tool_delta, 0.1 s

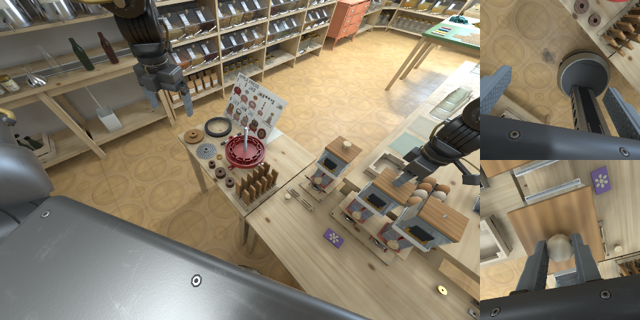R 516 489 290, 0 100 0, -83 0 -56, 28. L -204 323 442, 0 100 0, 95 0 -33, 110. Base. Camera 831, 0 80 61, 100 0 0

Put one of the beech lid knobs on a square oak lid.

R500499501500500553492 L501501500 B500500500
